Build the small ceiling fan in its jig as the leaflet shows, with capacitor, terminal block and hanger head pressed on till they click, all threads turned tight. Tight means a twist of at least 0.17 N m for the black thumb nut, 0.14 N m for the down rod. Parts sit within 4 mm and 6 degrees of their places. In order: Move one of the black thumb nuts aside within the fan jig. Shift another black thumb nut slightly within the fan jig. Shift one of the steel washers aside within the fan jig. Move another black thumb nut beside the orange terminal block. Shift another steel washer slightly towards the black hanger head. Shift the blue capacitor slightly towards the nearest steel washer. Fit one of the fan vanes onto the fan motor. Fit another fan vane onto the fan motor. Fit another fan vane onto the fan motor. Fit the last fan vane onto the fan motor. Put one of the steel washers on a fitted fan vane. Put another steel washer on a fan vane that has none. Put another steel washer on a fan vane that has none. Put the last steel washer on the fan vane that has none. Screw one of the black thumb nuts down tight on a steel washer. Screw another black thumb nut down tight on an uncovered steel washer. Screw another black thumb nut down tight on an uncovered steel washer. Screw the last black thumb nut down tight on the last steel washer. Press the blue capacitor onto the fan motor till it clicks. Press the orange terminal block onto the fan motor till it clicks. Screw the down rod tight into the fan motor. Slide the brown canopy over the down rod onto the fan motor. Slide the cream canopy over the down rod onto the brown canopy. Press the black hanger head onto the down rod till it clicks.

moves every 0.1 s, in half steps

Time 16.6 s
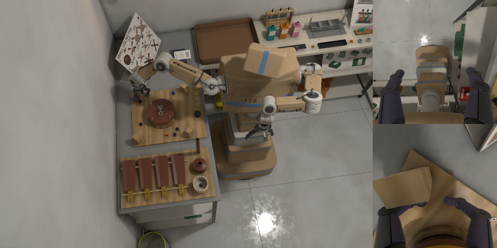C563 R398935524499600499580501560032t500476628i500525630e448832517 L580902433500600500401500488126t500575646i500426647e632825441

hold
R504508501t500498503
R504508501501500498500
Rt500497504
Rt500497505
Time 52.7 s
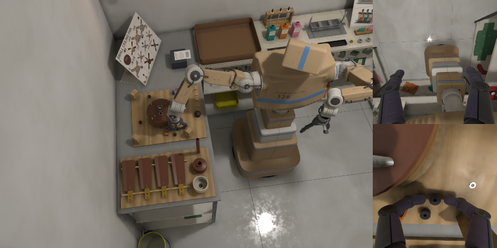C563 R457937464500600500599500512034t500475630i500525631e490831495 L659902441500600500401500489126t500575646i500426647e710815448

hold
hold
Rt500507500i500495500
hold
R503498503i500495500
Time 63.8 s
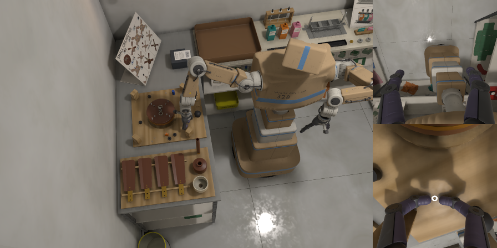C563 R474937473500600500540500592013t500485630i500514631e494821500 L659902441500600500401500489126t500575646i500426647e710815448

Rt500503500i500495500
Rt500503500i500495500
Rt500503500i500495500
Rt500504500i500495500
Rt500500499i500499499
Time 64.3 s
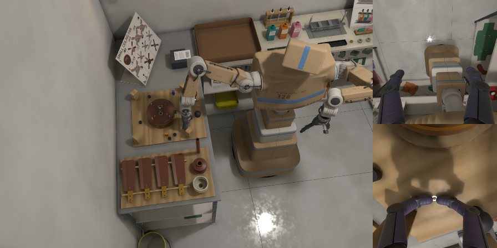C563 R474937473500600500540500592005t500488631i500510631e494821500 L659902441500600500401500489126t500575646i500426647e710815448

R503500503t500502498i500496497
Ri500495496
R502498501t500503498i500494497
hold
hold
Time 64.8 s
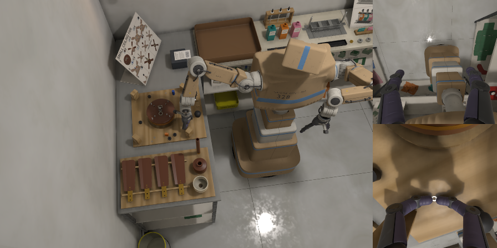C563 R474937473500600500540500592005t500488630i500510630e494821500 L659902441500600500401500489126t500575646i500426647e710815448

hold
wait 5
R502494501
R502490501
R503484503
R503482503
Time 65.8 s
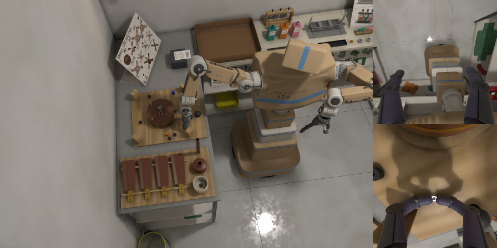C563 R474936473500600500540500592005t500488630i500510630e495820500 L659902441500600500401500489126t500575646i500426647e710815448

R500484503
R502486504500498500500
R503488508500494500500
R507490517500490500500
R506494527500486500500
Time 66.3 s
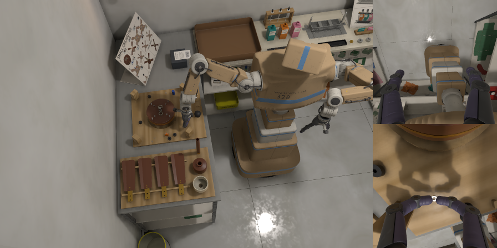C563 R475933475500600500535500594005t500488630i500510630e496817501 L659902441500600500401500489126t500575646i500426647e710815448

R506498529500482500500
R506512521500488500500
R505522510
R502518501
hold
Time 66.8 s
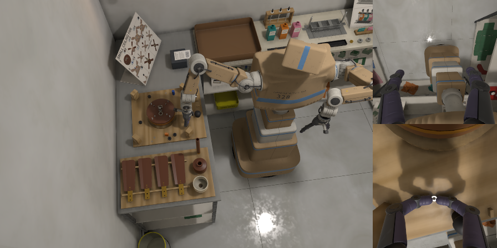C563 R476937478500600500528500596005t500488630i500510630e496819502 L659902441500600500401500489126t500575646i500426647e710815448

hold
hold
Rt500502499i500497499
R500498503t500499500i500499500
Rt500498500i500502500
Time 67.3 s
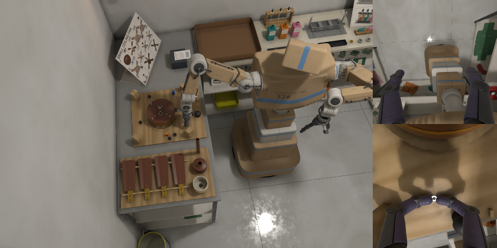C563 R475937479500600500528500596006t500487630i500509631e496819502 L659902441500600500401500489126t500575646i500426647e710815448

R503494503t500495500i500505500
R503482503t500489501i500513500
R502468504t500491501i500512500
R496462510500496500500t500495500
R490460523500492500500
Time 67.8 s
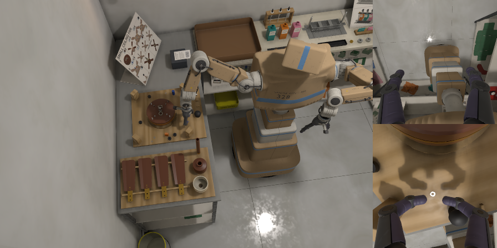C563 R475931480500600500526500596029t500477630i500522631e498815503 L659902441500600500401500489126t500575646i500426647e710815448

R475460556500480500500
R459460589498468499500
R451466608498462499500
R448474614500460500500
R447482616502460501500
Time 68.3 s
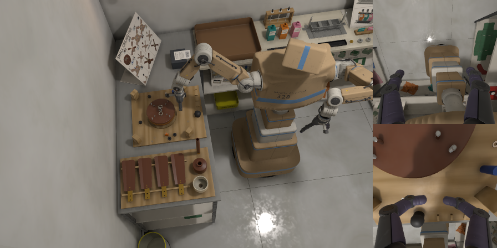C563 R463923505500600500496500600030t500477630i500523631e503810510 L659902441500600500401500489126t500575646i500426647e710815448

R446486617502458501500
R451490608500462500500
R456492599500466500500
R466494579500472503500
R477496554502480501500
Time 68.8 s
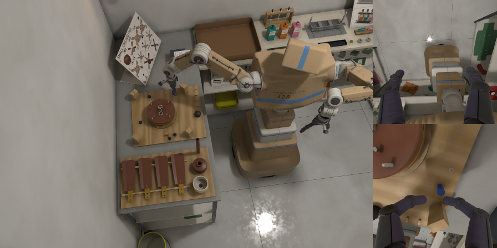C563 R451921530500600499465501594030t500477630i500523631e500817516 L659902441500600500401500489126t500575646i500426647e710815448

R489496528502490501500
hold
hold
hold
R502516501
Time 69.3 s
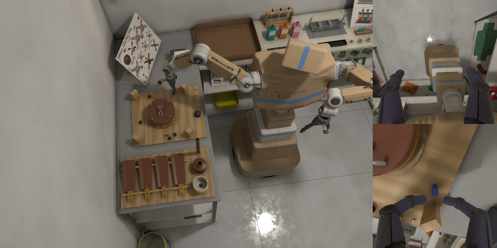C563 R450922532500600500463500593030t500477630i500523631e500818517 L659902441500600500401500489126t500575646i500426647e710815448

R502534501
R502540501
R502532504
R503522503
R503512500
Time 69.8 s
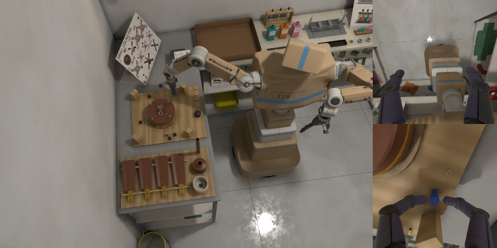C563 R450931532500600500463500593030t500477630i500523631e497824518 L659902441500600500401500489126t500575646i500426647e710815448

R502504501
hold
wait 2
Rt500507500i500495500
R503498503
Ri500495500
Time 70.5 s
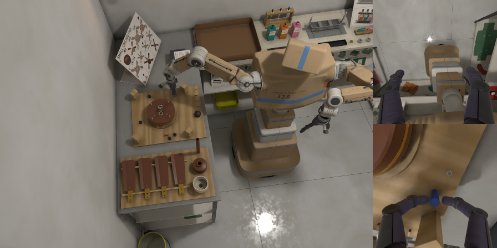C563 R450931532500600500463500593021t500482630i500520631e497825518 L659902441500600500401500489126t500575646i500426647e710815448

Ri500495500
Rt500501500i500495500
Rt500499500i500495500
Rt500499499i500498499
Rt500502497i500496497
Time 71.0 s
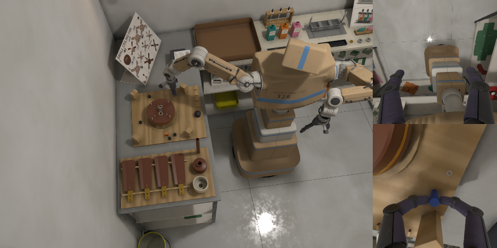C563 R450931532500600500463500593016t500482630i500515631e497825518 L659902441500600500401500489126t500575646i500426647e710815448

Rt500505497i500494496
hold
Rt500506498i500493497
hold
hold
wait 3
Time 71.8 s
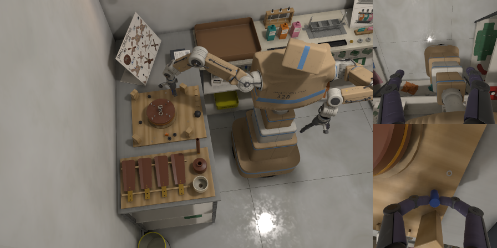C563 R450931532500600500463500593014t500484629i500515630e497825518 L659902441500600500401500489126t500575646i500426647e710815448

R502476501
R500460503500504500500
R492468509500524500500
R480486514500544500500
R476502516498552499500
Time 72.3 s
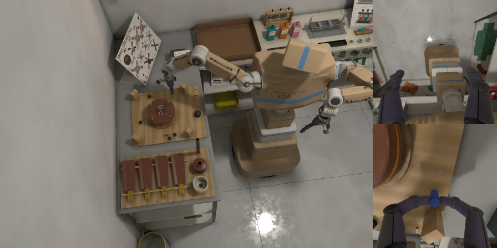C563 R447926534500600500484500599014t500484629i500515630e498823518 L659902441500600500401500489126t500575646i500426647e710815448

R477510514500550500500
R486518509500530500500
R496524505
R502516501
hold
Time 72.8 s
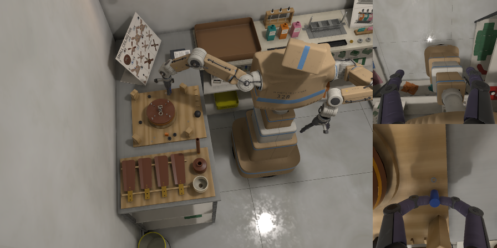C563 R445931535501600500503500600014t500484629i500515630e495830520 L659902441500600500401500489126t500575646i500426647e710815448

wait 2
R503498503t500502499i500496498
Rt500499500i500499500
Rt500498500i500502500
R502496501t500496500i500504500
R502494501t500493500i500508500
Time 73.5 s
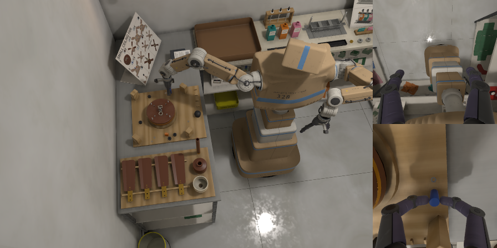C563 R445931535500600500502500600021t500480630i500517630e495830520 L659902441500600500401500489126t500575646i500426647e710815448

R502490501
R502472501t500497500
R502454501
R503446503
R503450503
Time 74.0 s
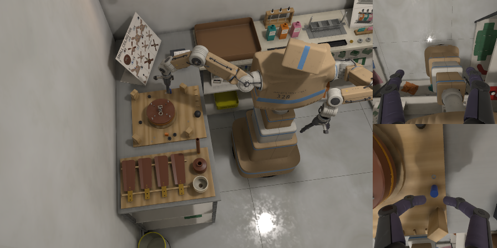C563 R445922535500600500502500600031t500476630i500523631e497825519 L659902441500600500401500489126t500575646i500426647e710815448

R502468501
R502486501
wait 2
Rt500500501
Rt500494507i500506506
Rt500481514i500521515
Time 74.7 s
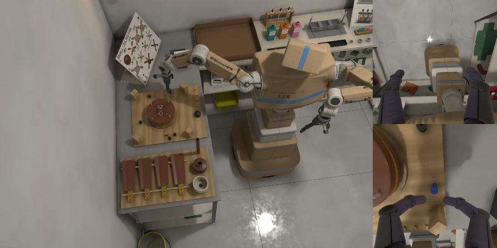C563 R445919535500600500502500600034t500474632i500525632e498822519 L659902441500600500401500489126t500575646i500426647e710815448

Rt500462516i500539516
Rt500460509i500542509
hold
Rt500487498i500513498
hold
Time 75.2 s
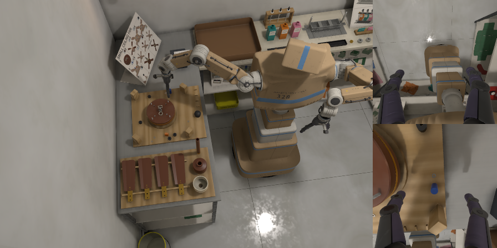C563 R445919535500600500502500600126t500428647i500573647e498822519 L659902441500600500401500489126t500575646i500426647e710815448

hold
R502484501t500505500i500494500
R502466501t500513500i500488500
R503450503i500488500
R503440500500502500500t500509499i500489499
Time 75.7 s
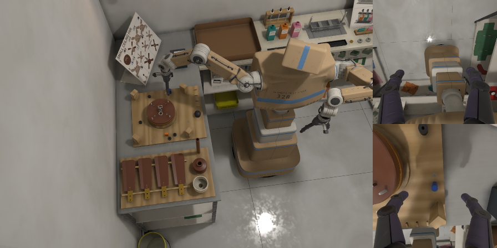C563 R445914535500600500502500600109t500437646i500563647e500819518 L659902441500600500401500489126t500575646i500426647e710815448

R505446476498508499500t500506500i500489500
R509458444498516499500t500505500i500488500e510472482
R513468406497526495500t500505500i500490500
R516476381495534493500t500506500i500495500
R519482365495538493500t500508500i500497500
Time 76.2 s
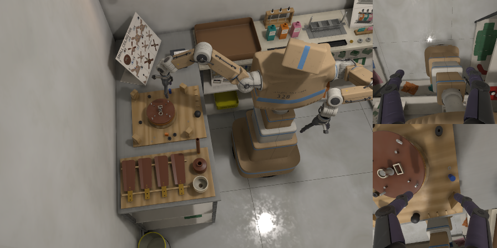C563 R447903516503600498521501598085t500447646i500548647e503811512 L659902441500600500401500489126t500575646i500426647e710815448

R518486367495538493500t500498500i500497500
R518488364492538493500t500500501i500490500
R518492364492538493500t500503500i500499500
R518492367492538493500t500506500i500502500
R518494367491538495500t500504499
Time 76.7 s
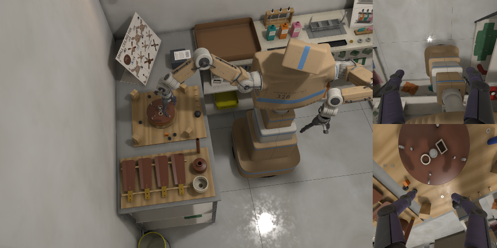C563 R451901479506599492554503584076t500452647i500544647e502809501 L659902441500600500401500489126t500575646i500426647e710815448

R519496365491538495500
R518496367491538495500
R517498368490538496500
R519500368491538498500
R519500365490538499500
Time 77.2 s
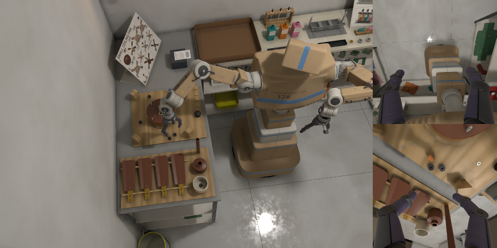C563 R455901442506598484580505560076t500453646i500546647e498815488 L659902441500600500401500489126t500575646i500426647e710815448

R521502364490538499500
R519504363490538499500
R516508366490538499500
R516512366489540501500
R518516373490538502500
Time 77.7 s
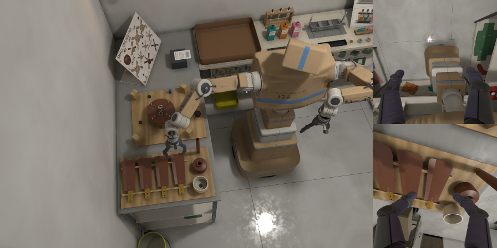C563 R459904404499597476596508527076t500453646i500546647e499823465 L659902441500600500401500489126t500575646i500426647e710814448

R515520407490526502500
R509526444493514502500
R504534474
R502542494496502502500
R502528504
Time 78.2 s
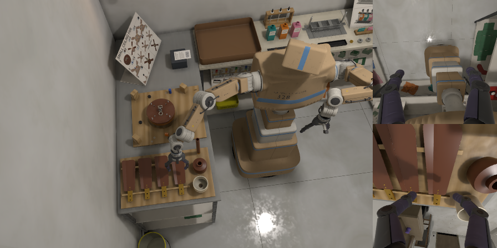C563 R461914390495596473599509513076t500453646i500546647e502832454 L659902441500600500401500489126t500575646i500426647e710814448

R502508504
hold
hold
R505508504500502500500
R507522504500506500500
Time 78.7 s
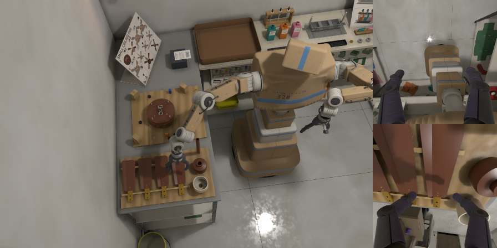C563 R461917390494596472599509512076t500453646i500546647e501833454 L659902441500600500401500489126t500575646i500426647e710814448

R507534504500506500500
R505540504500504500500
R503540505
R502532504
R503520503
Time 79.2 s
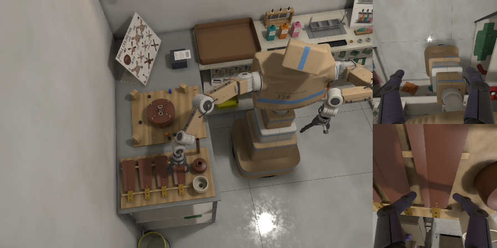C563 R462928390494596473599509509076t500453646i500546647e501838453 L659902441500600500401500489126t500575646i500426647e710814448

R503510503
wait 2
R503496503
hold
Rt500504500i500495500
hold
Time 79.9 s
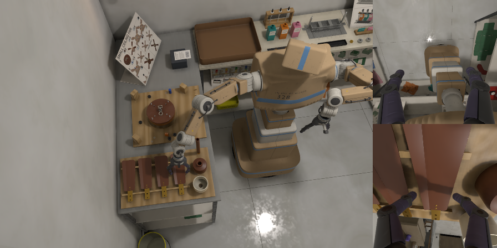C563 R462929390494596473599509509074t500454646i500545647e501840453 L659902441500600500401500489126t500575646i500426647e710814448

Rt500505500i500495500
Rt500505500i500495500
Rt500505500i500495500
Rt500505500i500495500
Rt500505500i500495500
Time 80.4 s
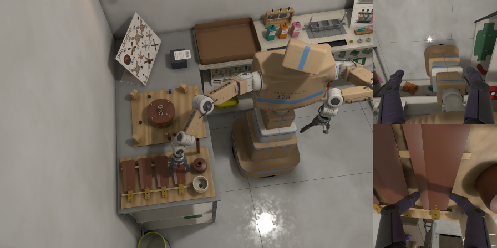C563 R462929390494596473599509509059t500462646i500538647e501840453 L659902441500600500401500489126t500575646i500426647e710814448

Rt500505500i500495500
Rt500505500i500495500
Rt500505500i500495500
Rt500499500i500495500
Rt500499500i500495500
R503498503i500495500
Rt500504499i500495499
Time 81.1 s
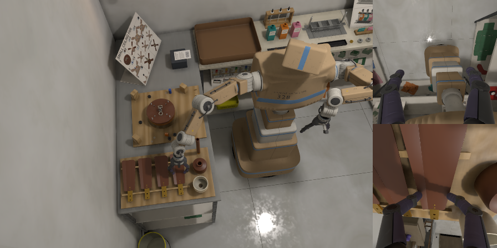C563 R462929390494596473599509509051t500465646i500533647e501840453 L659902441500600500401500489126t500575646i500426647e710814448

Rt500510498i500487497
Rt500516496i500479494
Rt500517496i500478494
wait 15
R502492504
R502488504
R503480503
R505474504
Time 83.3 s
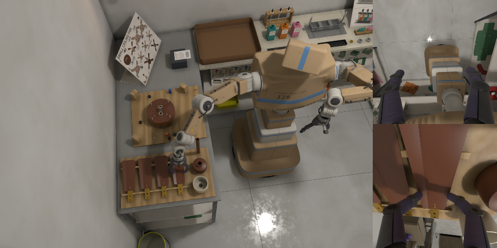C563 R462927390494596473599509509050t500466646i500533647e501839453 L659902441500600500401500489126t500575646i500426647e710814448

R505466504
R502458504500502500500
R494450516500512500500
R485446529500524500500
R476452548500538500500
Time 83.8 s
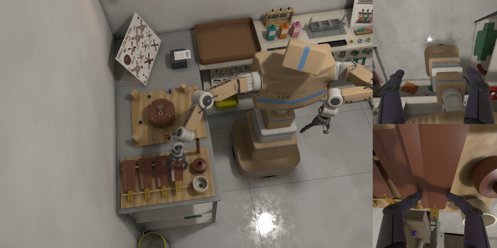C563 R460917393491596473600509500050t500466646i500533647e500832457 L659902441500600500401500489126t500575646i500426647e710814448

R470460562500550500500
R469468569500558500500
R473474567502560501500
R478478568502560501500
R482480569500560500500
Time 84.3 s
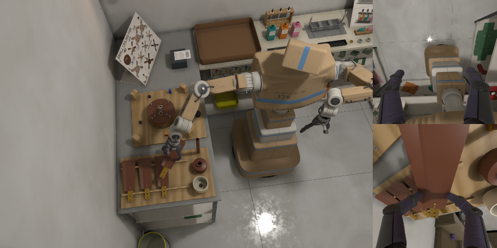C563 R452909409479596480587509451050t500466646i500533647e495828469 L659902441500600500401500489126t500575646i500426647e710814448

R486484570501560498500
R491486572501562498500
R498488570502562501500e495496524
R502488568502560501500e503482518
R508490570500562500500e508470512
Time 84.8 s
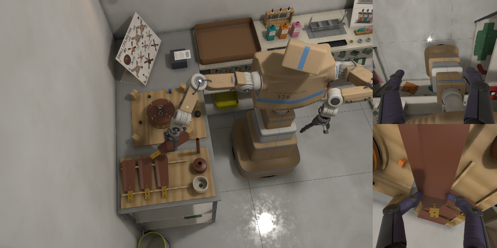C563 R449907427472596494547509412050t500466646i500533647e493827478 L659902441500600500401500489126t500575646i500426647e710815448

R512490569500560500500e509470514
R517492568500560500500e509474511
R522494567500560500500e509476511
R524494566501562498500e515470508
R530494566501562498500e513472509
